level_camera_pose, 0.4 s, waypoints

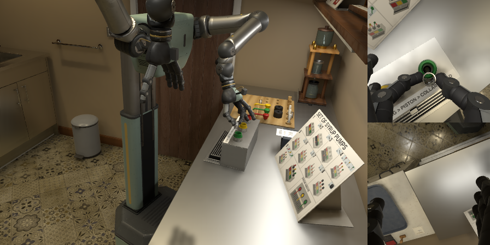R -57 306 826, 0 100 0, 58 0 82, 126, tips 0 -75 145, 23 74 147, 0 74 147, -23 74 147. L 250 561 1159, 26 87 -42, -86 0 -52, 14, tips 0 18 145, 23 -77 145, 0 -15 146, -23 -79 145. Base. Camera 1626, 2 44 90, 100 -3 0
R486577456500600500558500582126t500500500i500500500m500500500r500500500 L563640540526587458414500448014t500500500i500500500m500500500r500500500 B500500500

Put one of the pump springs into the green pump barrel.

R486576456500600500558500582126 L563640539526587458414500448000t500493498m500511496
